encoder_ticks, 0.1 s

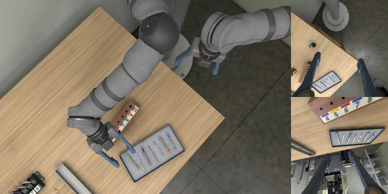R joints 108 -13 126 89 91 85 41, 692 -357 974, 60 34 -73, -49 87 -1, 62. L joints 106 14 -91 105 -109 107 -149, 414 -36 1063, 0 0 -100, 43 90 0, 124. Camera 615 -260 1785, -16 3 -99, 17 98 0
3274,1905,3477,3056,3079,3016,2514,62,3250,2204,1009,3243,810,3268,358,124

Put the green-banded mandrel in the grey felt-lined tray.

3285,1907,3473,3060,3062,3028,2508,94,3250,2204,1009,3243,810,3268,359,124
